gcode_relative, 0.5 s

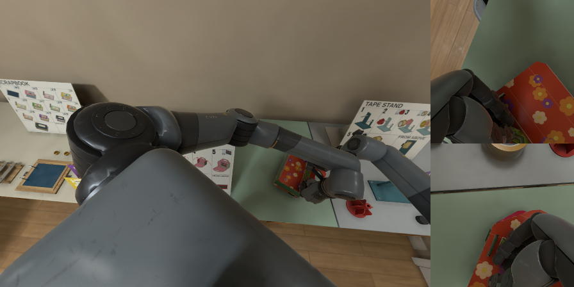R 612 -116 119, 11 73 -67, -10 -66 -74, 13, tips 17 32 124, 25 61 125, 6 62 125, -13 40 67. L 475 -153 124, 71 8 -70, 69 11 72, 0, tips 17 -38 123, 24 -53 125, 6 -55 124, -14 -43 57. Base. Head 40 60. Camera 98 44 742, 38 32 -87, 64 -77 0

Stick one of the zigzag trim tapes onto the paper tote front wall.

T1 G91 G1 X0.0 Y0.0 Z0.0 A0.0 B0.0 C0.0 S21.3
T2 G91 G1 X0.3 Y0.6 Z2.6 A0.0 B0.0 C0.0 S19.5
T2 M100 (thumb) -0.1 8.5 0.2
T2 M100 (index) 1.5 -15.6 -0.8
T2 M100 (middle) 0.0 -9.1 -0.1
T2 M100 (ring) 0.0 2.9 6.9
